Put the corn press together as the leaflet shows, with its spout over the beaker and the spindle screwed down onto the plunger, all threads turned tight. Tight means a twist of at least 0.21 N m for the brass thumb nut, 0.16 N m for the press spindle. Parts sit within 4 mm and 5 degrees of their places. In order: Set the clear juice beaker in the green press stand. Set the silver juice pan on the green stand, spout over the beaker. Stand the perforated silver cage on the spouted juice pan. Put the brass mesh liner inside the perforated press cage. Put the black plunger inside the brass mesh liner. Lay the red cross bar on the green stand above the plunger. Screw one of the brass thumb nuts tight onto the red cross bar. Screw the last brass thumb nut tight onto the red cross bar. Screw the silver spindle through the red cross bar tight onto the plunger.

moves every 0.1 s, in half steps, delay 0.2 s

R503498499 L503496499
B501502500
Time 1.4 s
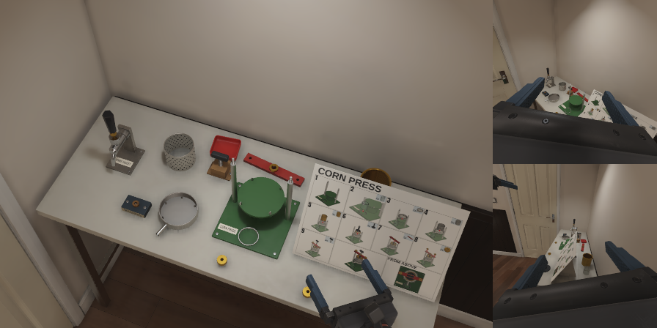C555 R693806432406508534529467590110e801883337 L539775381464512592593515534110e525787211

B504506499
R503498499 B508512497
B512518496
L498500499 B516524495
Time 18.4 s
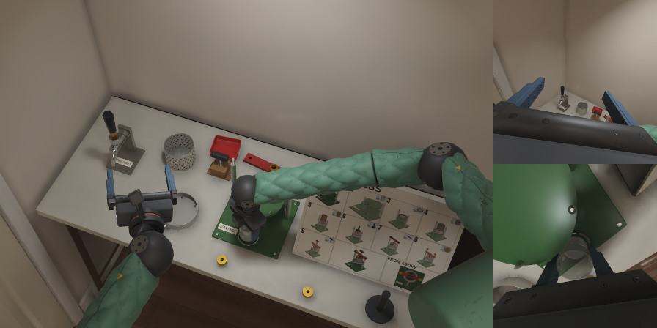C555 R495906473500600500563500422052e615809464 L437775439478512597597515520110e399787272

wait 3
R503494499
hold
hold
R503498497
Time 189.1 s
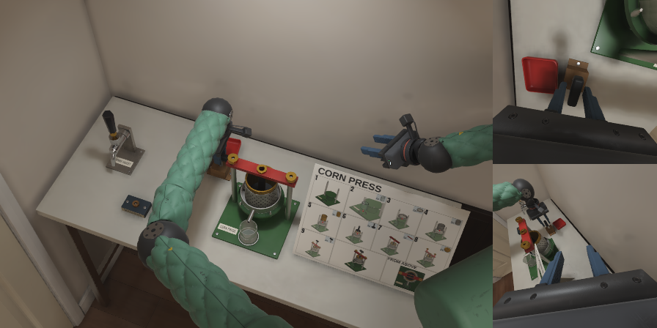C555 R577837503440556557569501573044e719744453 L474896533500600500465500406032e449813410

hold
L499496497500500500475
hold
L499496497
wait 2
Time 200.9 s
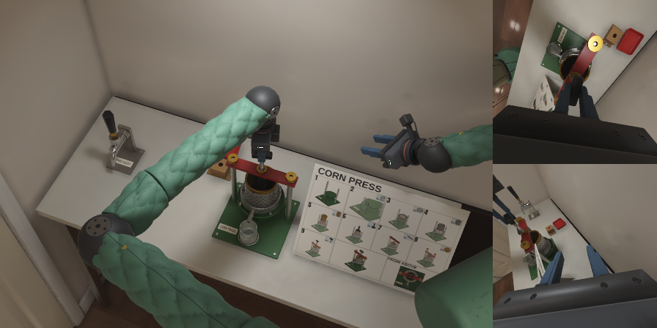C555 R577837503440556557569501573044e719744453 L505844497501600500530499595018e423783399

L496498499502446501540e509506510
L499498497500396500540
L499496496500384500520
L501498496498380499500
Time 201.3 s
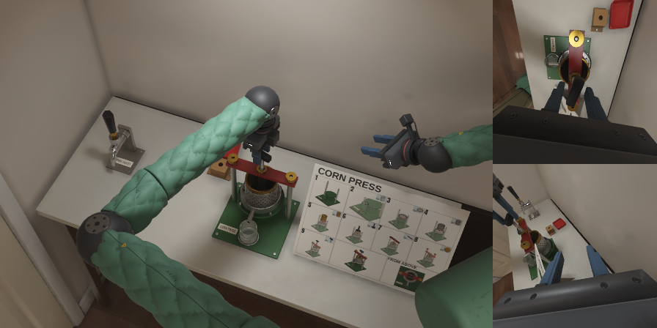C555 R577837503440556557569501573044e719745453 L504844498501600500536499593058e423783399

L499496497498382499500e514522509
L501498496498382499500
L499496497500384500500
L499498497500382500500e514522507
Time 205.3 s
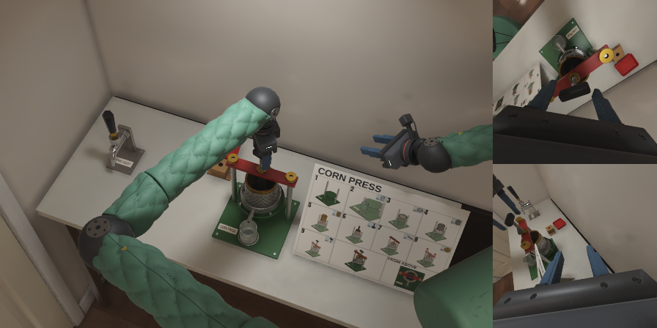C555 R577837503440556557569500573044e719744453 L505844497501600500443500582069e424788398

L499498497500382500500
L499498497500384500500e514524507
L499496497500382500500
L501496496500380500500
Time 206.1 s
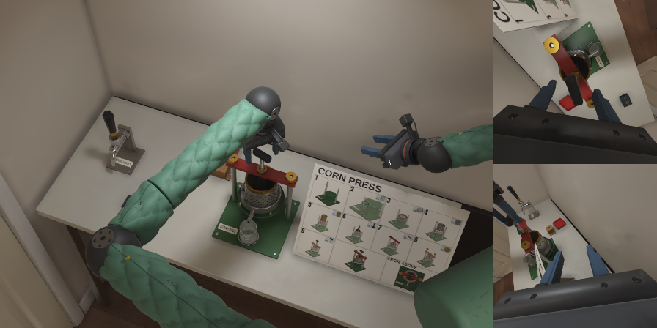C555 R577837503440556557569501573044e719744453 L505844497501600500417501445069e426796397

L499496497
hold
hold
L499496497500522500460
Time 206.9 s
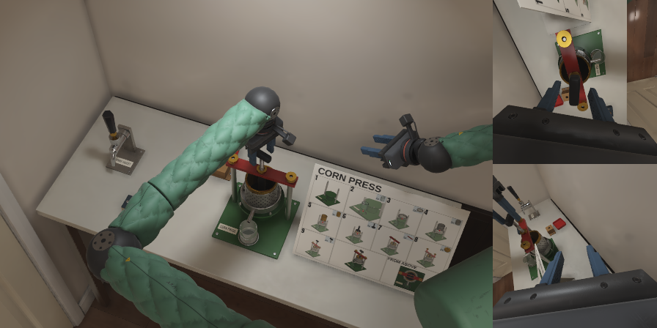C555 R577837503440556557569501573044e719744453 L505844497501600500417501444031e426796397

L497498497502616501500
L497498497500616500500
L497498497500618500494e504480512
L497498497502618501500
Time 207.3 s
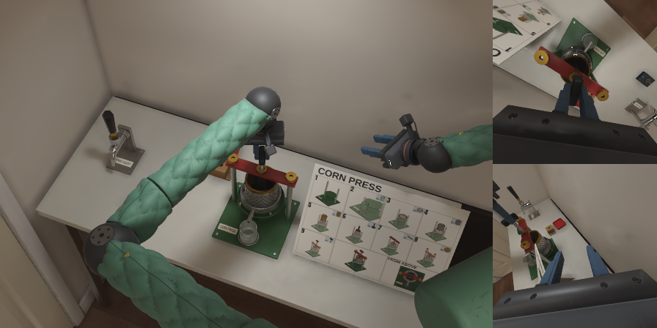C555 R577837503440556557569501573044e719744453 L505844497501600501402501521018e425791398

L497498497502618501500
L497498497502616501500
L497498497502618501500e506484513
L497498497502618501500
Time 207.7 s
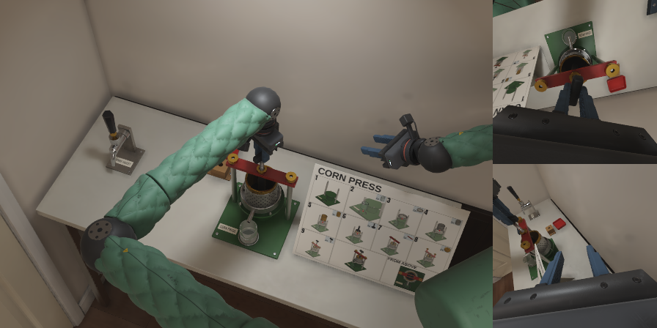C555 R577837503440556557569501573044e719744453 L505845497501600500449500586018e424788398

L496498499502616501500
L496498499502616501500e508488513
L496498499502602501540
L496498499502526501540
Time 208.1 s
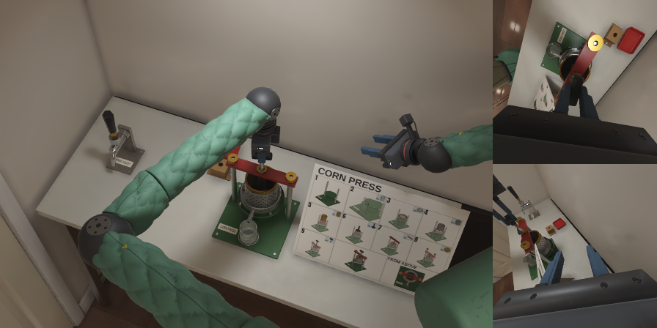C555 R577837503440556557569501573044e719744453 L505845497501600500530500595018e424784399

L496498499502440501540
L499498497500394500529e509516505
L499496496500384500500
L499496496500382500500
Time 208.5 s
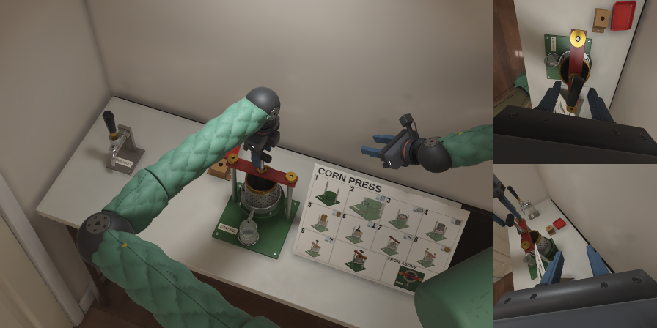C555 R576838503440556557569501573044e719744453 L505845498501600500532500595058e424785399

L499498496500382500500e512522507
L499498497498380499500
L498496499498384499500
L499498497500384500500e512522507
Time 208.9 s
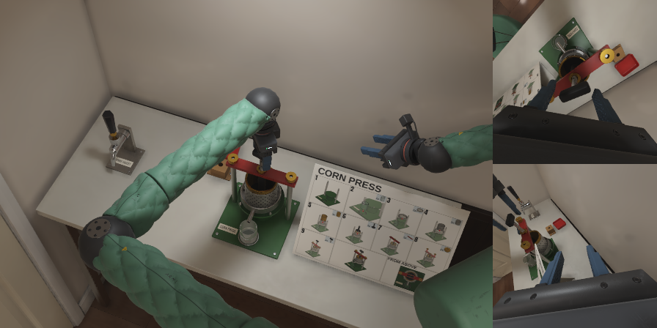C555 R577837503440556557569500573044e719744453 L505845497501600500441500581069e424788398

L499498496500384500500
L499496497500384500500
L501498498500386500500e514524507
L501498498500386500500
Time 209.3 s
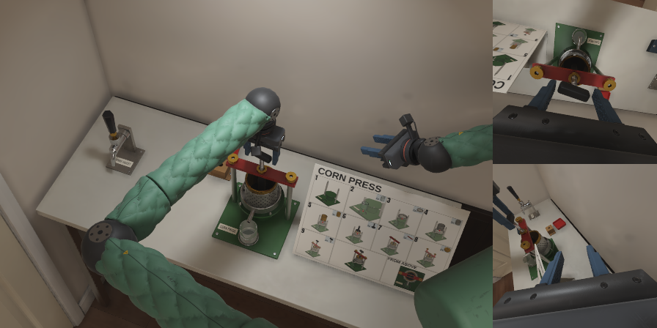C555 R577837503440556557569501573044e719744453 L505845497501600500402500520069e425792398

L499496496501388498500
L499496497501406498500
L499498497498432499500e514514509
L499498497500464500500
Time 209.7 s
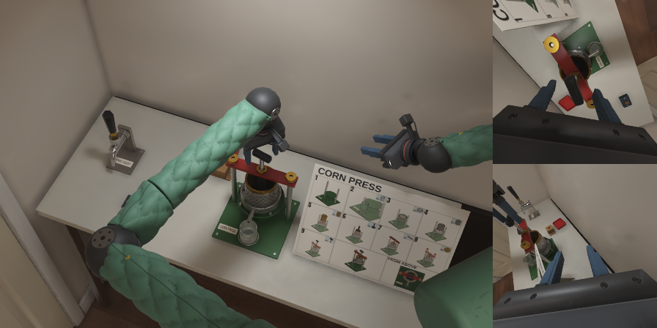C555 R577837503440556557569501573044e719744453 L505845497501600501422501438069e426797397

L499498497500486500500
hold
hold
L501496496500524500460
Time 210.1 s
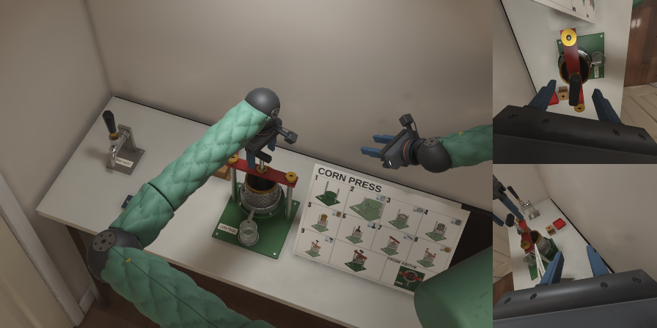C555 R577837503440556557569501573044e719744453 L505845497501600500433501426069e426797397

L501496496500550500460
L499498497502580501460
L499498497502600501460e501482509
L499498497502614501500
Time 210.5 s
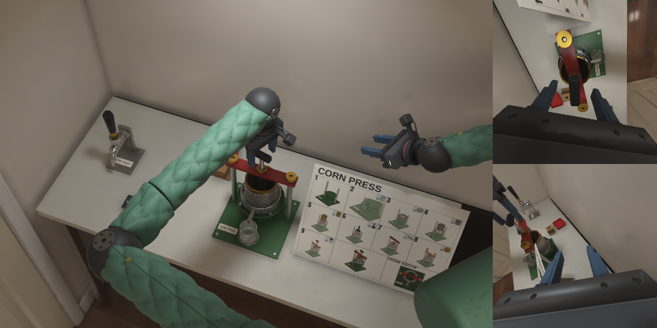C555 R577837503440556557569501573044e719744453 L505845497501600500418501443042e426796397

L499498497500616500500
L497498497500618500500e504482512
L497498497500616500500
L497498497502618501500
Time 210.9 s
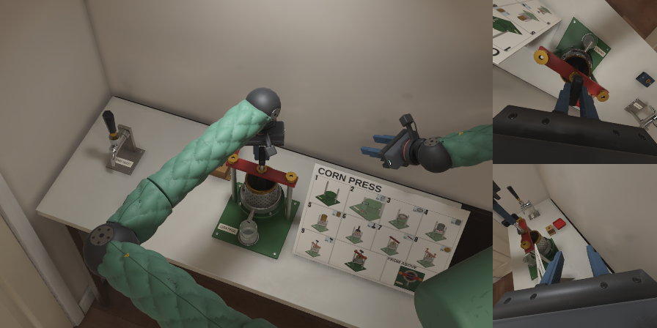C555 R577837503440556557569501573044e719744453 L505845497501600500404501530018e425791398

L497498497502616501494e506484513
L497498497502616501500
L497498497502616501500
L497498497502616501500
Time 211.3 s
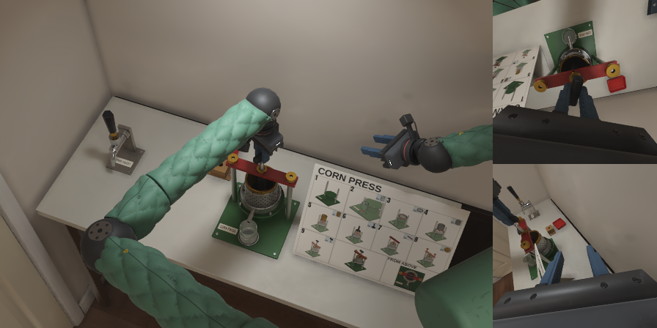C555 R577837503440556557569501573044e719744453 L505845497501600500449500586018e424787398

L496498499502616501500e506484513
L496498499502616501500
L496498499502602501540
L496498499502524501540
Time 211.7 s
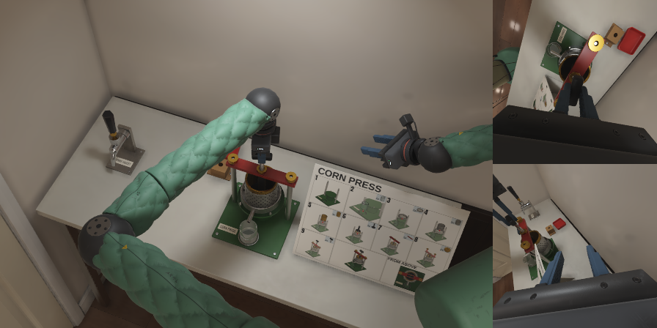C555 R577837503440556557569501573044e719745453 L505845497501600500530500595018e424784399

L496498499502440501540e510512508
L497498497500394500533
L499496497500382500500
L499496496500382500500e512518509
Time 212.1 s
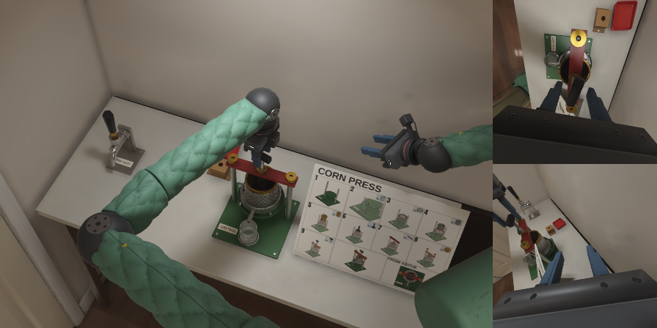C555 R576838503440556557569501573044e719744453 L505845498501600500521500598058e424785399

L501496496500382500500
L499496497498382499500
L501500498498382499500
L499498497500384500500e512520507
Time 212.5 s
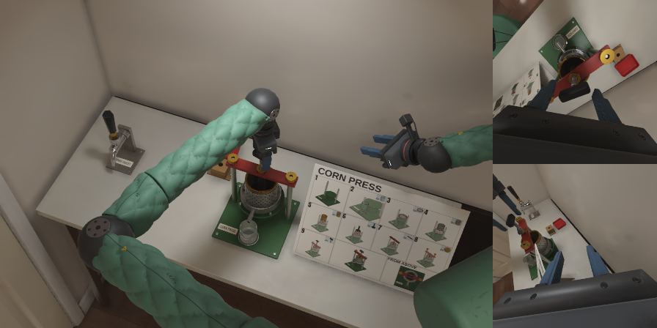C555 R577837503440556557569501573044e719745453 L505845497501600500441500580069e424788398

L499498496500382500500
L499494497500384500500
L499498497498384499500e516526508
L499498497498384499500
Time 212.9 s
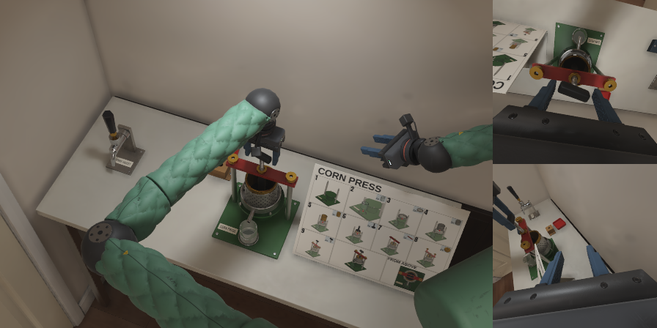C555 R577837503440556557569501573044e719744453 L505845497501600501402500520069e425792398

L499498497500386500500
L501498496500406500500e514520507
L501498496500430500500
L499496497501462498500
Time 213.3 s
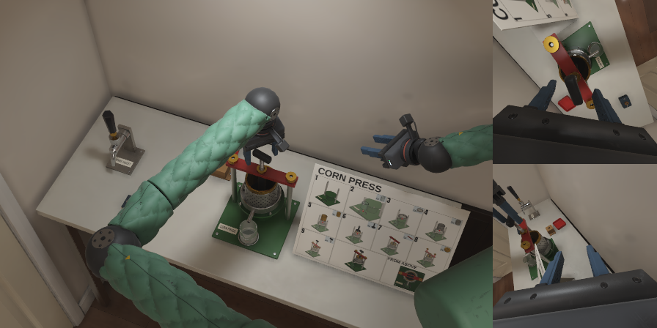C555 R577837503440556557569501573044e719744453 L505845497500600500418500443069e426797397

L499498497
L499496497500498500500
hold
hold
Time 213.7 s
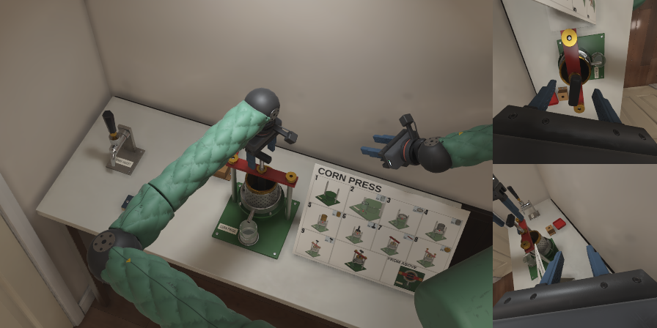C555 R577837503440556557569501573044e719744453 L505845497501600500433501425069e426797397

L499498497500524500460
L499498497502550501460
L499498497502578501460
L499496497502602501460e503480514
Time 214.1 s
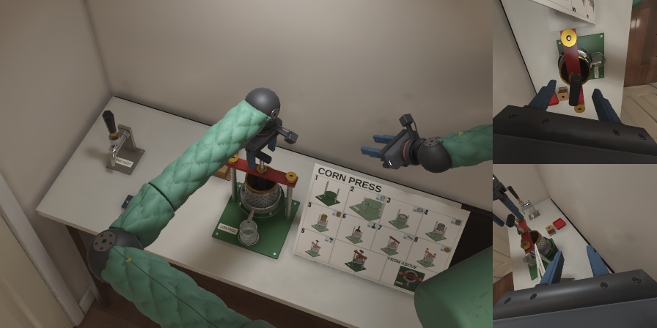C555 R577837503440556557569501573044e719744453 L505845497501600500426501433069e426797397

L499496497500614500475
L499498497500618500500
L499498497500618500500e504482512
L497498497502616501500
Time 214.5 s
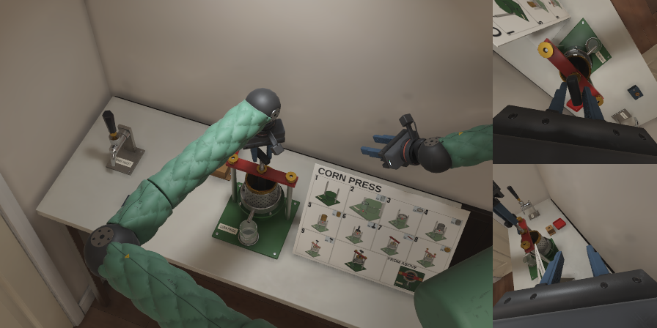C555 R577837503440556557569501573044e719744453 L505846498501600500400501510030e425792398

L497498497502616501500
L497498497500618500500e506484513
L497498497500618500500
L497498497502616501494
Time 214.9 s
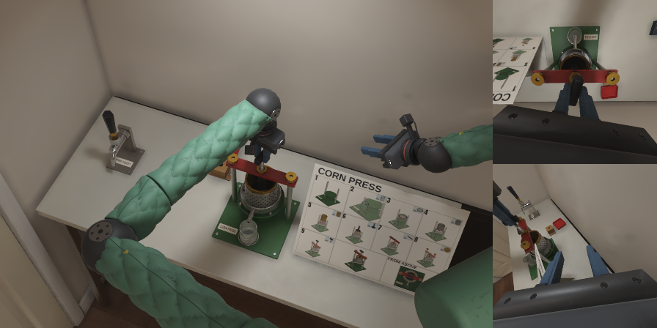C555 R577837503440556557569501573044e719744453 L505846497501600500432500573018e424788398

L495498496502614501500e505486510
L494498498502616501500
L494498498502618501500
L496498499502604501540
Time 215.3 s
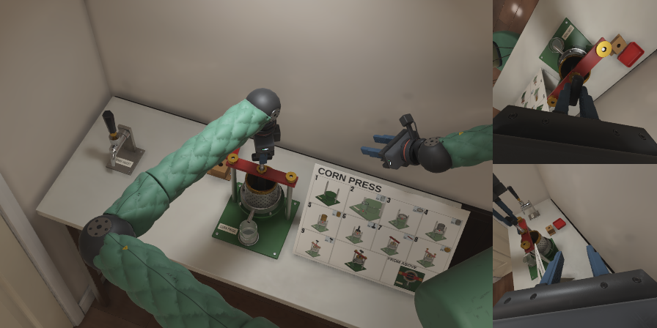C555 R577837503440556557569501573044e719744453 L505846497501600500507500600018e424784399

L496498499502526501540e507498509
L496498499502440501540
L497498497500392500524
L499498496500382500500e514522509
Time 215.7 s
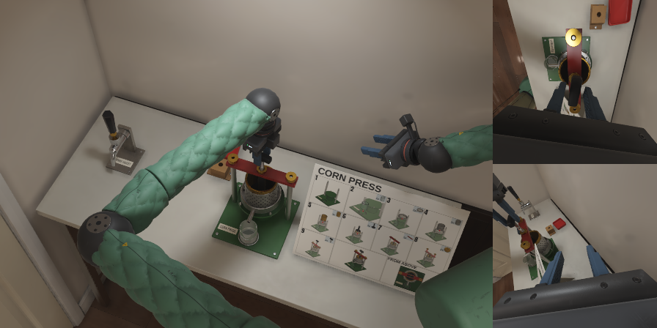C555 R576837503440556557569501573044e719744453 L505846497501600500548499588055e424783399

L501496496500382500500
L501496496500384500500
L499498497498382499500e512522507
L498498499498382499500
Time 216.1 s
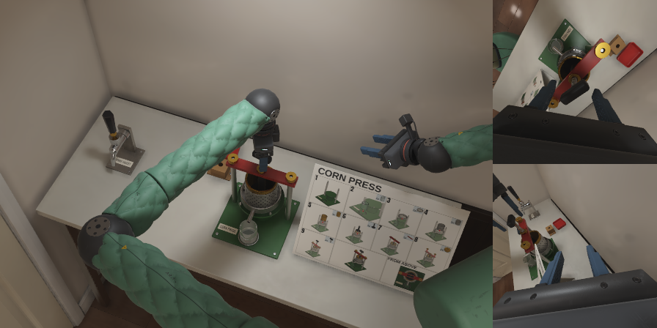C555 R576837503440556557569500573044e719744453 L505846497501600501458500591069e424788398

L499496497500384500500
L499498496500382500500e514524507
L499496497500384500500
L499496497501384498500
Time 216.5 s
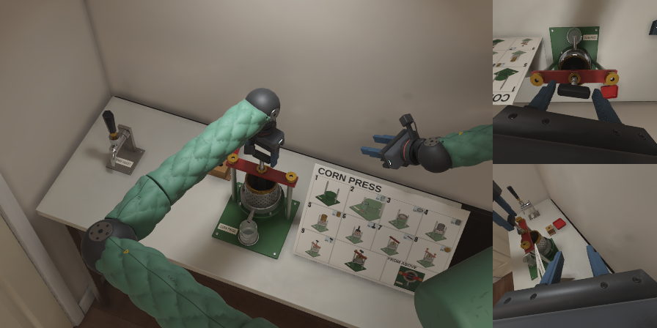C555 R577837503440556557569501573044e719744453 L505846497500600500408500539069e425791398

L499498496501384498500e513526505
L499498497498388499500
L501498498498404499500
L501498498500430500500
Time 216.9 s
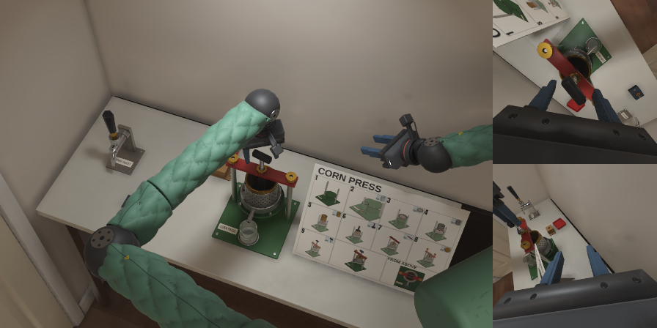C555 R577837503440556557569501573044e719744453 L505846497501600501409501459069e426795397

L499496497500462500500
hold
hold
hold
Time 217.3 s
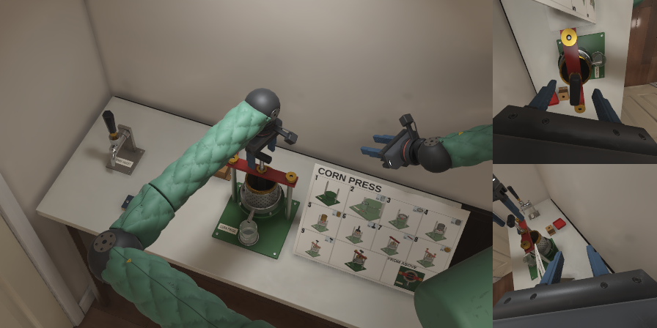C555 R577837503440556557569501573044e719744453 L505846497501600500434501425069e427798397

L501498496502522501460e507494511
L501498498502548501460
L499496497500580500460
L499496497500602500500
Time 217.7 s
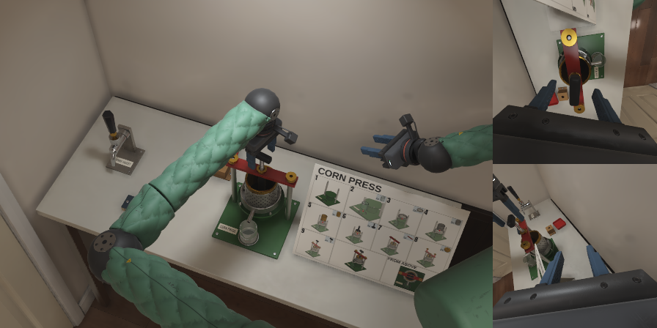C555 R577837503440556557569501573044e719744453 L505846497500600500427501432069e426797397

L499498497502616501467e502480511
L499498497502618501500
L497498497500618500500
L497498497500616500500e507482515
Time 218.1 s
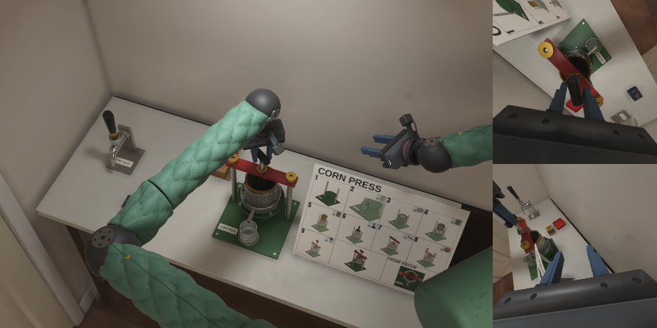C555 R577837503440556557569501573044e719744453 L505846497501600501400501498022e425792398

L497498497500616500500
L497498497502616501494
L497498497502618501500e506486513
L497498497502614501500
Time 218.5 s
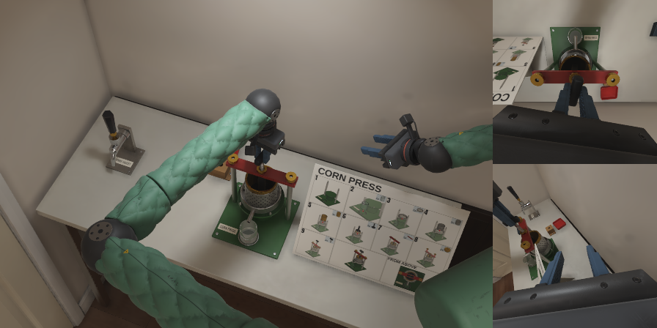C555 R577837503440556557569501573044e719744453 L505846497501600500440500580018e424788398

L496498499502616501500
L496498499502620501500e508486513
L496498499502618501500
L496498499502602501540
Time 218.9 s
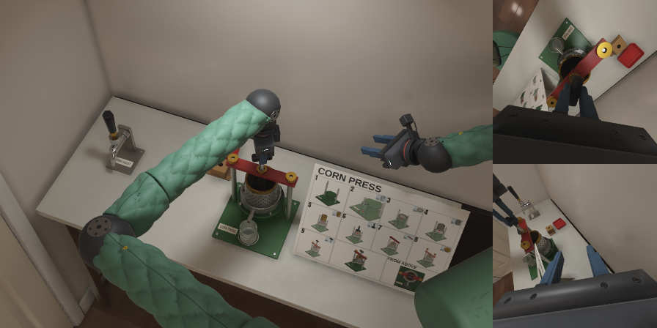C555 R577837503440556557569501573044e719744453 L505846497501600500508500600018e424785399

L496498499502522501540
L496498499502438501540e510512508
L496498499500392500540
L496498499500380500540e511518506
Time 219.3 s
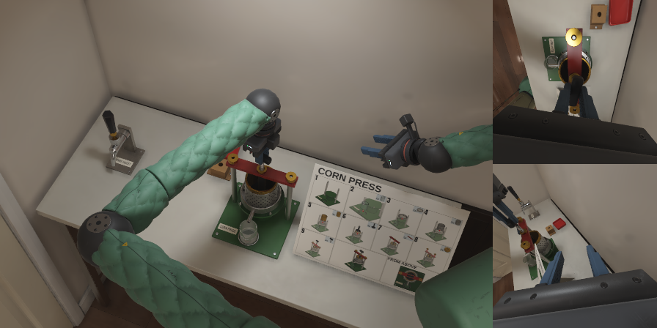C555 R577837503440556557569501573044e719744453 L505846497501600500547500588018e424784399

L496498499500380500540
L499498497500380500540
L499498496500382500500e512524507
L499496496500384500500
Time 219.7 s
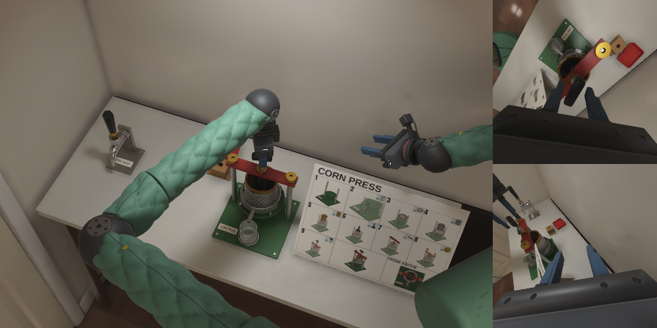C555 R576837503440556557569501573044e719744453 L505846498501600500467500594062e424788398

L499496496500382500500
L501498496498382499500e514524507
L499498497498384499500
L498498499500386500500
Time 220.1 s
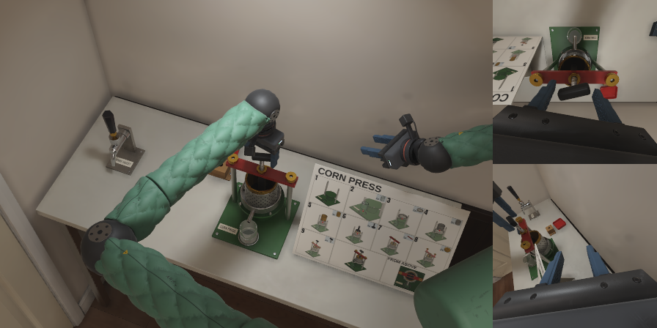C555 R577837503440556557569501573044e719744453 L505847497501600501407500538070e425791398

L499498497500382500500e515528505
L501496498500386500500
L499496496500404500500e514520507
L501498496501432498500
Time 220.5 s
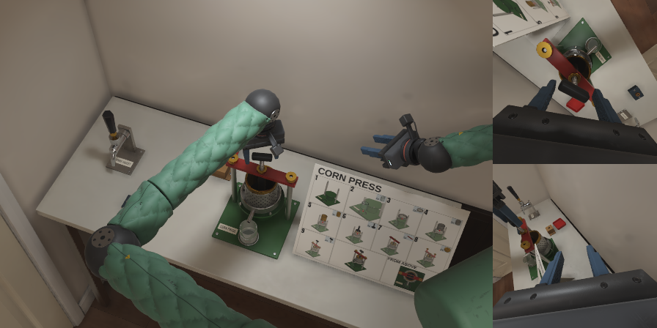C555 R577837503440556557569501573044e719744453 L505846497500600500410500457070e426796397

L499496497501464498500
hold
L499498497500498500500
hold
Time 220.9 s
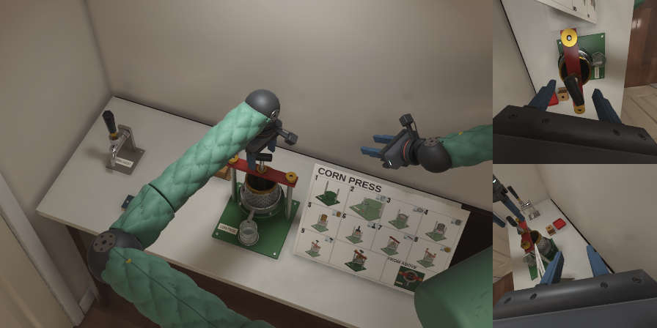C555 R577837503440556557569501573044e719744453 L505846497501600501435501424070e426798397

hold
L499496497500522500460
L499496497500546500460
L499498497502574501460e505484515
